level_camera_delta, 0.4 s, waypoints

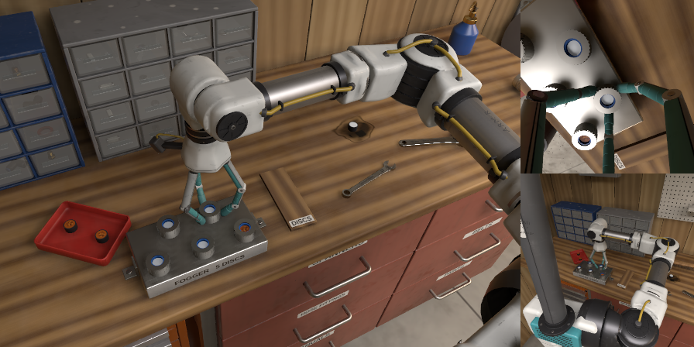R -72 675 545, 0 100 0, 55 0 83, 36, tips 0 -24 199, 24 9 199, -20 15 199. Camera 725, 3 72 69, 100 -4 0

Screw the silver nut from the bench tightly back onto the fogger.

R500499501500501500510t500495500i503503500m496502500
